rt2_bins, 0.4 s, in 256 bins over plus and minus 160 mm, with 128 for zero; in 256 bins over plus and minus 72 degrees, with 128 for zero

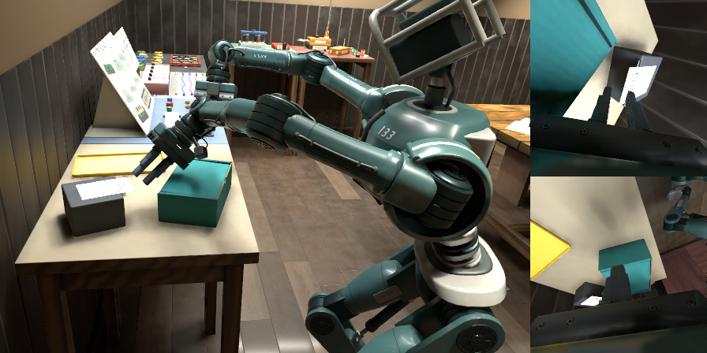R 545 -204 964, 0 47 -88, -100 1 0, 0. L 650 38 910, 59 45 -67, 53 41 74, 24. Base. Camera 284 925 1360, 8 -90 -42, -99 -12 7

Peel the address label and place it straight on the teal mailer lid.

0 128 128 128 128 128 128 255 146 144 123 128 128 128 199 128 128 128
